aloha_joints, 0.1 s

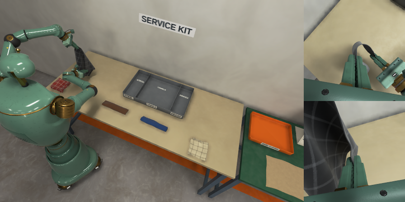R joints 69 0 -87 80 30 -108 -55, 600 37 154, 91 -15 -38, -16 -99 1, 2. L joints 128 22 -116 70 140 -68 173, 633 93 369, 38 -34 -86, -88 -43 -22, 2. Torso joints 356. Base. Camera -358 -899 1287, 60 17 -78, 35 -93 7
[2.227, 0.384, -2.029, 1.230, 2.452, -1.184, 3.016, 0.02, 1.200, -0.006, -1.515, 1.402, 0.517, -1.891, -0.954, 0.02, 0.356, 0.000, 0.000, 0.000]

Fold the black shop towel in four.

[2.216, 0.397, -2.009, 1.217, 2.482, -1.214, 2.976, 0.00, 1.251, 0.108, -1.557, 1.558, 0.555, -1.803, -1.014, 0.00, 0.355, 0.000, 0.000, 0.000]
